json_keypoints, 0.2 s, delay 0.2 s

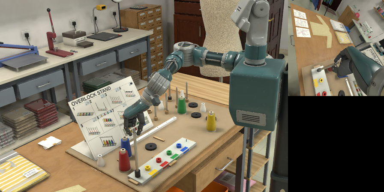R 465 195 243, 0 0 -100, 86 51 0, 6, tips 15 33 125, 16 64 125, 7 45 69, -10 41 62, -22 41 56. Base. Camera -172 1251 941, 44 -80 -40, -89 -46 -6
{"arm": {"points": [464.8, 194.6, 363.4, 453.8, 188.3, 243.3, 476.2, 201.4, 243.4], "thumb": [14.7, 33.3, 124.5], "index": [16.4, 63.8, 124.7], "middle": [6.8, 44.8, 69.0], "ring": [-9.9, 41.1, 62.3], "little": [-21.8, 40.7, 55.8]}, "base": [0.0, 0.0, 0.000]}

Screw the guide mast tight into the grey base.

{"arm": {"points": [464.7, 194.6, 363.5, 456.3, 189.8, 243.5, 473.6, 199.9, 243.5], "thumb": [7.2, 43.2, 123.2], "index": [24.9, 53.5, 123.3], "middle": [6.8, 44.7, 68.1], "ring": [-10.0, 41.1, 62.0], "little": [-21.3, 40.8, 55.4]}, "base": [0.0, -0.1, 0.000]}
